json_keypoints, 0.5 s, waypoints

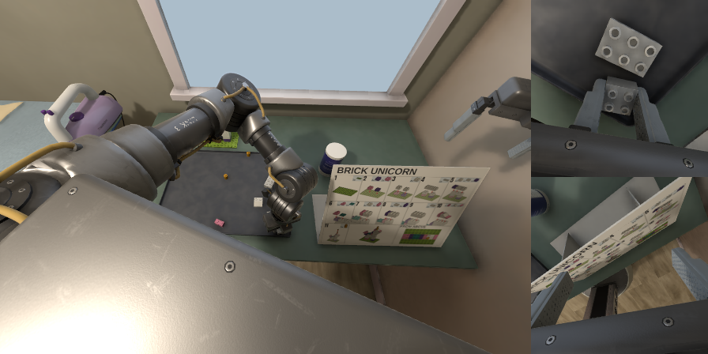R 543 -287 387, 0 0 -100, 0 -100 0, 110. L 324 61 21, 1 1 -100, 69 -73 0, 31. Head 23 58. Camera 113 27 695, 48 20 -85, 39 -92 0
{"right": {"points": [543.3, -287.2, 507.0, 543.3, -222.2, 387.0, 543.3, -352.2, 387.0]}, "left": {"points": [323.8, 60.6, 141.4, 342.0, 42.7, 21.4, 306.9, 79.7, 21.4]}, "head": [0.400, 1.019]}

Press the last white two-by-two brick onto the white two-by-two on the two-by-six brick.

{"right": {"points": [543.2, -287.2, 507.1, 543.2, -222.1, 387.1, 543.2, -352.1, 387.0]}, "left": {"points": [324.8, 62.3, 165.9, 341.0, 46.8, 45.9, 309.9, 79.1, 46.0]}}
